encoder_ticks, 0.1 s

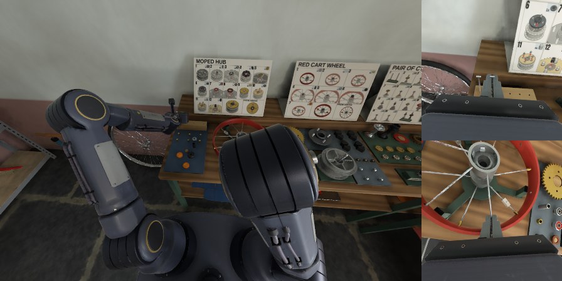R joints -73 49 -70 133 78 12 -80, 420 -158 79, 49 -11 -87, 29 -92 28, 2. L joints 12 41 12 102 -155 28 131, 666 225 113, 86 0 -50, 1 -100 0, 2. Torso joints 480. Base. Head 5 52. Camera 49 7 679, 61 5 -79, 9 -100 0
1212,2601,1253,3557,2931,2181,1139,2,2186,2516,2190,3206,290,2362,3541,2,480,0,0,2048,2105,2639

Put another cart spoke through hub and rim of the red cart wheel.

1107,2771,1169,3539,2868,2313,1410,0,2187,2516,2189,3207,289,2363,3540,0,481,0,0,2048,2105,2639
